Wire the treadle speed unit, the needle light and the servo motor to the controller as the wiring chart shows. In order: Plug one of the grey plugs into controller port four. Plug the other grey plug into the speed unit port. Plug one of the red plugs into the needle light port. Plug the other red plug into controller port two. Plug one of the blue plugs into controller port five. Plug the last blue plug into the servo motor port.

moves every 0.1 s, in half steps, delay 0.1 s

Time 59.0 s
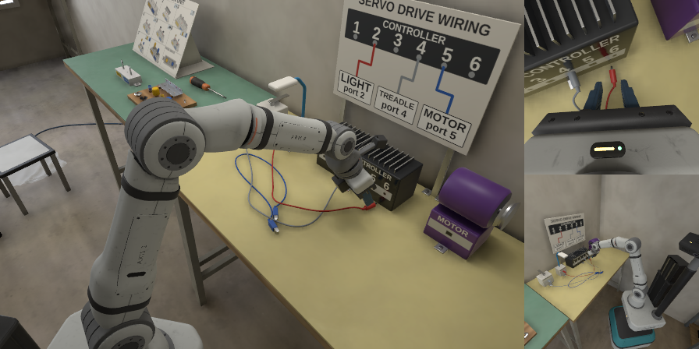C539 R562655424544588518538500407033e463570365

hold
hold
R510504501500496500493
R518510504501490499500
R524524504500486500500
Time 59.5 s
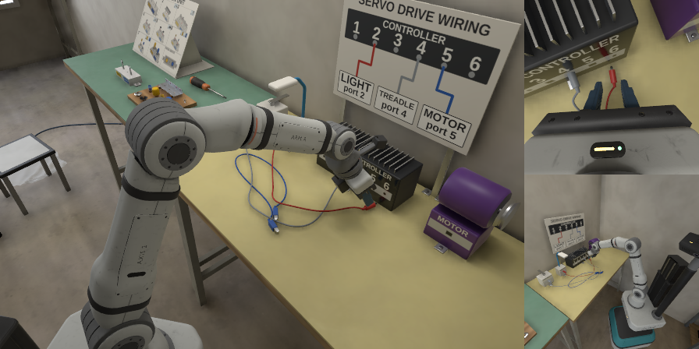C539 R562655424544588519539500408033e464571365

R521532504499488499500
R513534504
R503528503500498500500
R500516500
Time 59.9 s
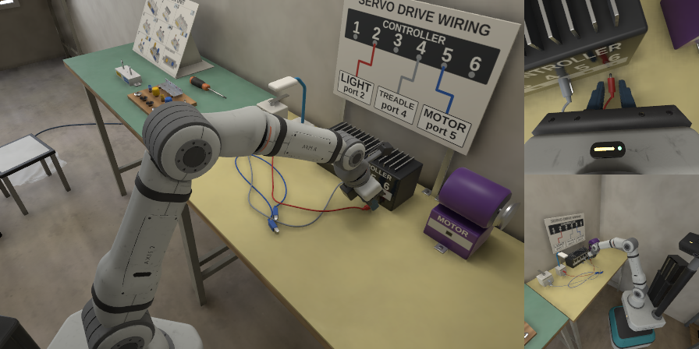C539 R567661425543587522546500411026e469573367

hold
hold
R499500499500500500475
hold
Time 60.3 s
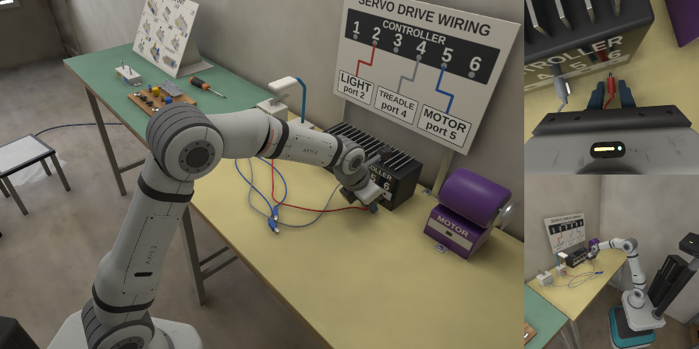C539 R567664425543588522546500411026e470574367

hold
hold
hold
hold
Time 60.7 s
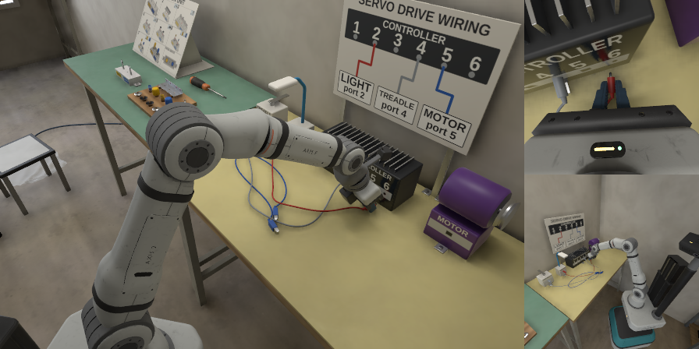C539 R567664425543588522546500411013e470574367

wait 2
R500482500500496500500
R497462500500490500500
R490436501500484500500
R480424509500482500500
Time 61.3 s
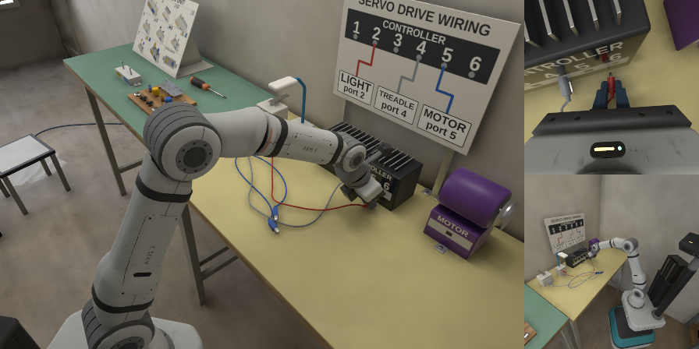C539 R566660425542588524549500413013e468573366

R456436530501488499500
R435462551
R422482564500502500500
R421492565500506500500
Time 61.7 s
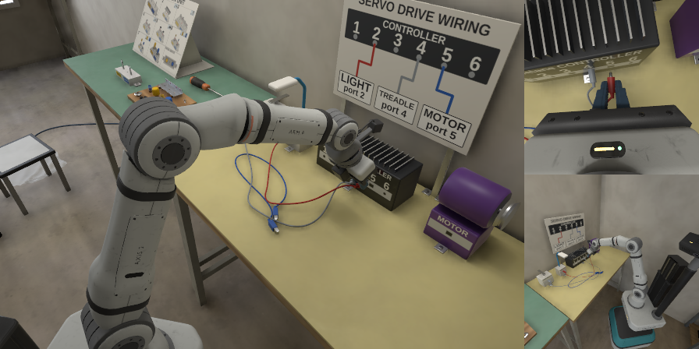C539 R558647431541587528556500417012e460569364

R422498567501506501500
R428506567
R451524558500494500500
R476540547500486500500
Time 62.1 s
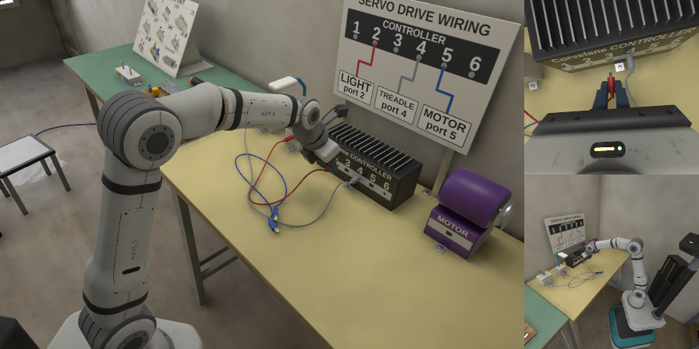C539 R541647445542587526553500415012e454568367

R497544531501484501500
R506534517500486500500
R507518507500490500500
R504506501
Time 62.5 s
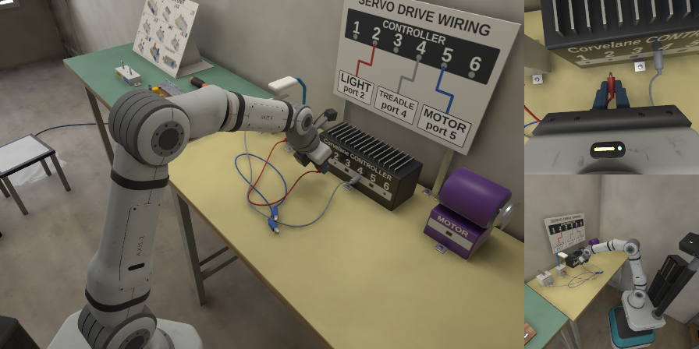C539 R539655452539587530562500421012e457570372

hold
hold
R511494506
R520490511
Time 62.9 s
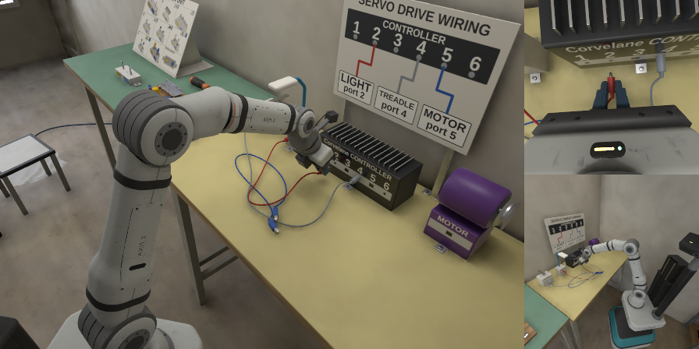C539 R539656453538587531563500422012e457570372

R521494513
R516496510
R511498508
R511500508
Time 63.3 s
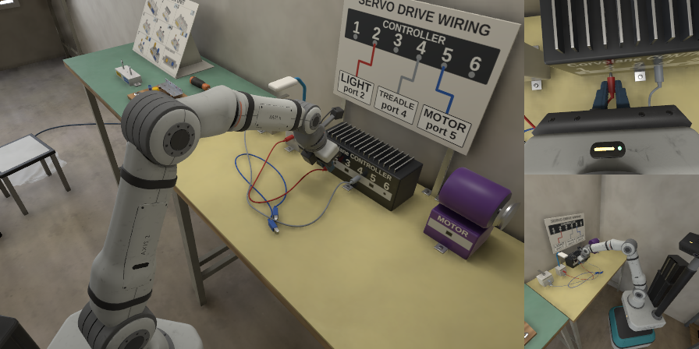C539 R543654455538587531563500422012e460572374

R513500510
R516500513
R517500514
R518502515
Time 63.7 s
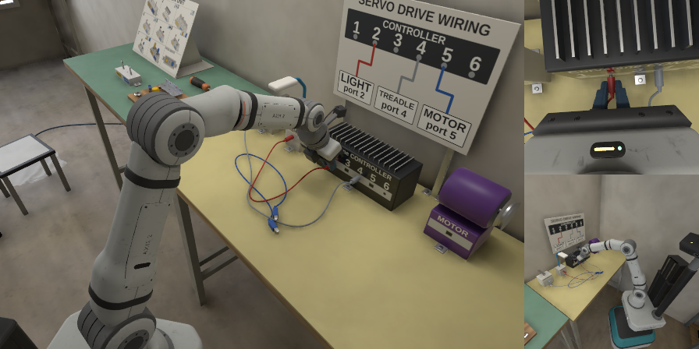C539 R545654456537588530563500422012e462573376

R514500511
hold
hold
R506500503
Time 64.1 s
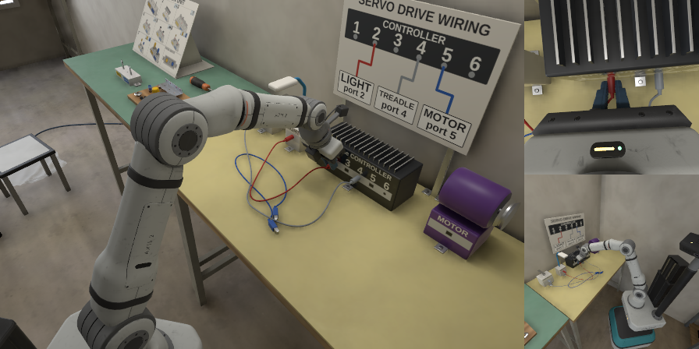C539 R545654457536588529563500422013e463574377

R499500499
R497500497
R497500497501500499500
hold
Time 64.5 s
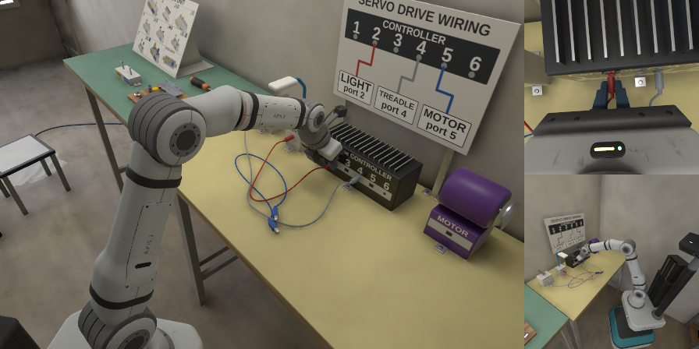C539 R545654457538587531563500422013e461573375

hold
R497500497499500501515
hold
hold
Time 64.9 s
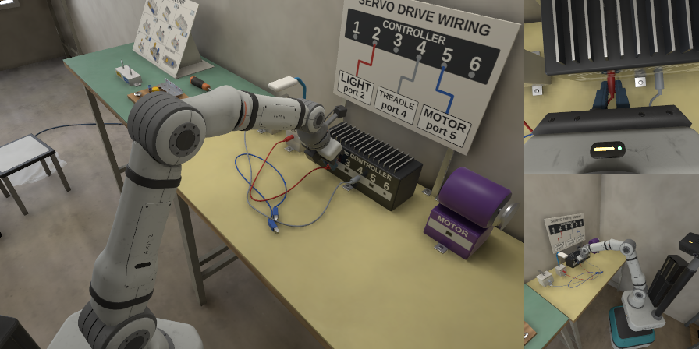C539 R545654457538587531563500422014e461573375

hold
hold
hold
R494492494
R484480487
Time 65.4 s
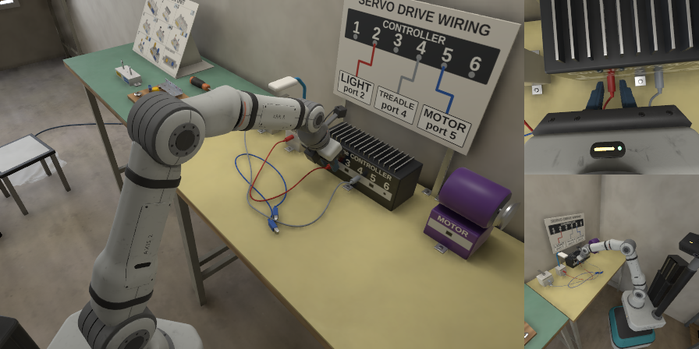C539 R545654456538587531563500422028e461573375

R470466473499504499500
R457460461497512497500
R455464455496522496500
R462480459493530496500
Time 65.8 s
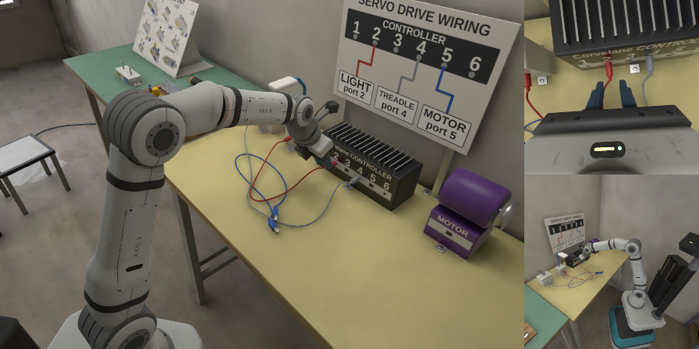C539 R538647450541587528558498419028e455569370

R472494463492534497491
R477502466490536499500
R477504466490536499500
R477504469490536499500
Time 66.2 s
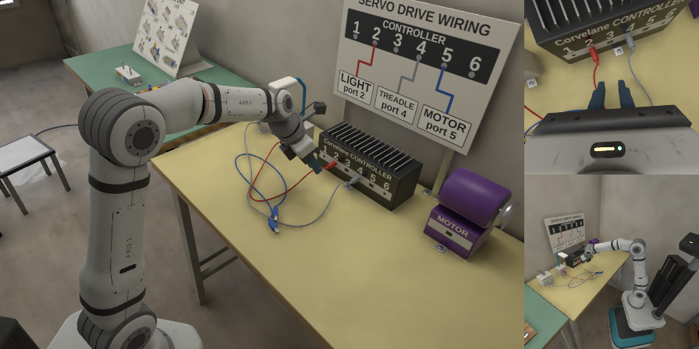C539 R532646442549587510535491407019e448566366

R479504468490536499500
R479504468490538499500
R479506468490538499500
R479504468489536500500
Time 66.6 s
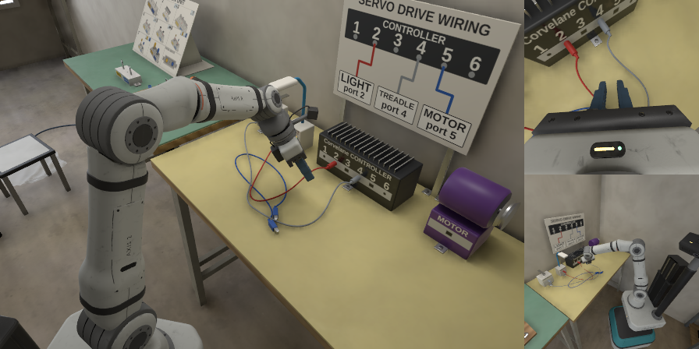C539 R527646435550586491508484402019e447566368

R480504466489536503500
R479504468489536503500
R477506466490536501500
R477504466490536501500
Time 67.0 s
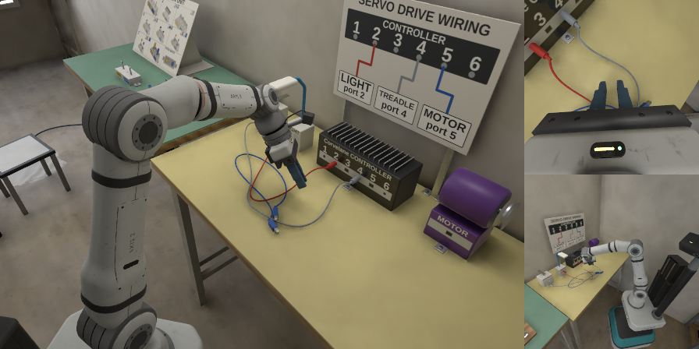C539 R523647427544585471482477404019e448567371

R477504466490538504500
R479504468490538504500
R479504468490536504500
R477504466492536506500
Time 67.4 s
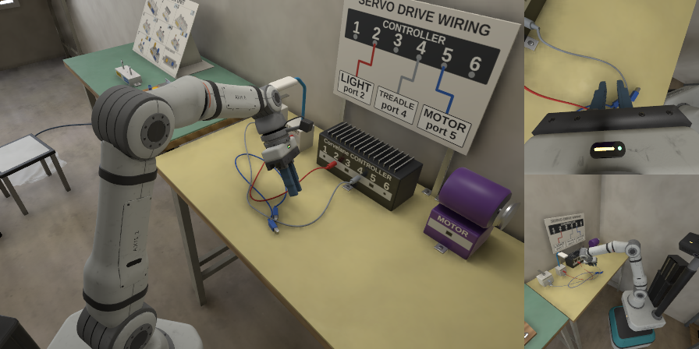C539 R518648420532583455457470415019e450569374

R477504466492536506500
R476504468492536509500
R477504469493538507500
R479506468493538507500
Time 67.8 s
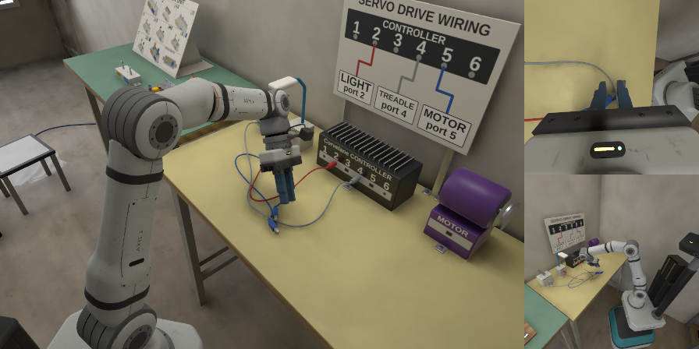C539 R513649413514581443438463431019e452570375

R479508470493536507500
R479512473494536509500
R484518479497534506500
R491524489497528503500
